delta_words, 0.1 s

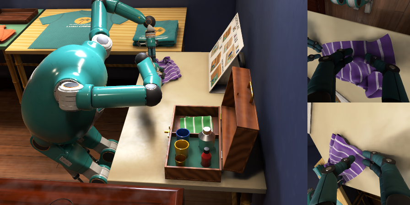R -19 1001 1637, 35 80 48, -47 60 -65, 16, tips 0 -17 146, 12 16 146, -12 16 147. L -65 999 1823, 3 90 -43, -5 44 90, 29, tips 0 24 145, 12 -22 147, -12 -22 147. Base. Camera 1825, -3 57 82, 100 6 0

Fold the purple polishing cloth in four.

R down 3 tipaway 0 open 6t500497500i500505501m500507502 L right 1 down 2 away 1 tipaway 0 open 4t500504501i500500500m500500500 B500500500
